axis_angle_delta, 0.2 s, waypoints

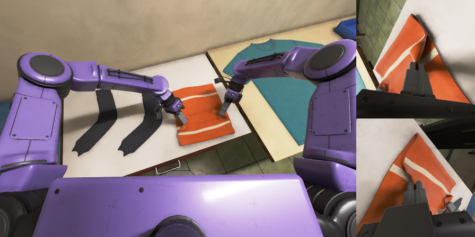R 453 -227 830, -55 31 -78, -70 34 63, 5. L 409 -31 829, -37 -51 -78, 50 60 -63, 4. Base. Camera 112 -1 1460, 44 -1 -90, -2 -100 0

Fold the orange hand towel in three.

right position: 0.6 0.1 -1.5; rotation: -0.21 0.25 -0.95 5.8; gripper: 0.4
left position: 0.6 0.1 -1.4; rotation: 0.08 0.30 0.95 6.1; gripper: 0.0
base: 0.0 0.0 0.0
